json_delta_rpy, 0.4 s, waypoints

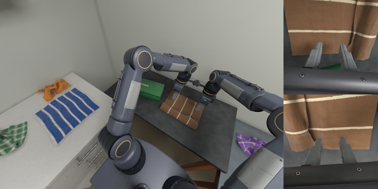R 521 -48 63, -18 0 -98, 98 1 -18, 32. L 519 109 64, -18 0 -98, -98 -1 18, 32. Base. Camera 35 44 629, 50 36 -79, 58 -81 0

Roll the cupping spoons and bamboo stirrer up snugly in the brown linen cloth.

{"right": {"position": {"x": 69.7, "y": 0.5, "z": -6.6}, "rotation": {"roll": 0.1, "pitch": -9.7, "yaw": 0.0}}, "left": {"position": {"x": 70.3, "y": 0.6, "z": -6.5}, "rotation": {"roll": 0.1, "pitch": -9.7, "yaw": 0.0}}, "base": {"forward": -0.2, "left": -0.2, "turn_left": 0.0}}
